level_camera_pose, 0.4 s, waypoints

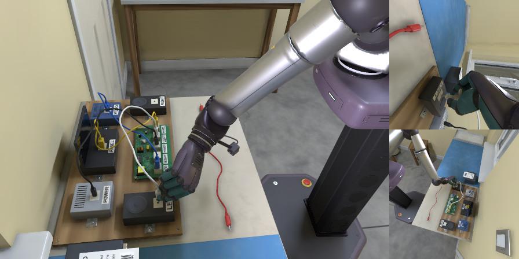R -57 571 405, -76 63 -12, 12 -4 -99, 1, tips 17 35 124, 17 57 126, 7 45 63, -10 43 56, -22 42 51. Base. Camera 656, 2 68 74, 100 -3 0
R486643351424563488512496401001t500500500i500500500m500500500r500500500l500500500 B500500500

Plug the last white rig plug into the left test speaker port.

R485644351423563488512496401000t501509497i501489496
